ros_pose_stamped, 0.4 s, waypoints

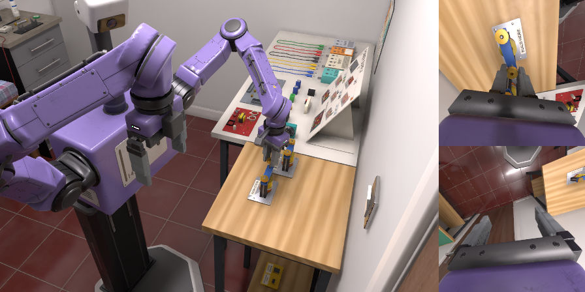R 378 -193 491, 0 0 -100, 0 100 0, 94. L 401 301 125, 0 0 -100, -96 29 0, 24. Base. Camera 728 -564 941, -40 66 -64, 85 52 0
right_pose: {position: {x: 0.3776, y: -0.1932, z: 0.4910}, orientation: {x: 0.000, y: 1.000, z: 0.000, w: 0.000}}
right_gripper: {position: 0.0940}
left_pose: {position: {x: 0.4013, y: 0.3009, z: 0.1252}, orientation: {x: -0.596, y: 0.803, z: 0.000, w: 0.000}}
left_gripper: {position: 0.0236}
base: {forward: 0.0000, left: 0.0000, turn_left: 0.000}

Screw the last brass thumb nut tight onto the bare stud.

right_pose: {position: {x: 0.3764, y: -0.1934, z: 0.4906}, orientation: {x: 0.000, y: 1.000, z: 0.000, w: 0.001}}
left_pose: {position: {x: 0.4023, y: 0.2992, z: 0.1212}, orientation: {x: -0.596, y: 0.803, z: 0.000, w: 0.001}}
left_gripper: {position: 0.0000}
base: {forward: 0.0001, left: 0.0000, turn_left: 0.000}
